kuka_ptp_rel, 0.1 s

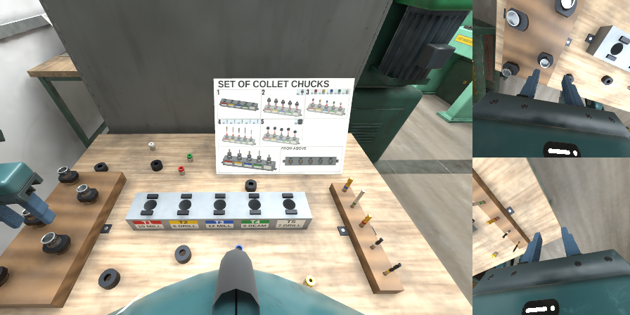R joints 110 106 -101 120 -91 100 -151, 281 -479 168, 0 -1 -100, -25 -97 1, 39. L joints 123 95 -115 130 -87 97 -135, 299 380 169, 0 0 -100, 15 -99 0, 44. Torso joints 435. Base. Head 0 44. Camera 111 0 507, 72 0 -69, 0 -100 0

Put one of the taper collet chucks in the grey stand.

L: PTP_REL {A1 0.12, A2 0.05, A3 0.22, A4 -0.08, A5 0.19, A6 0.28, A7 0.15}
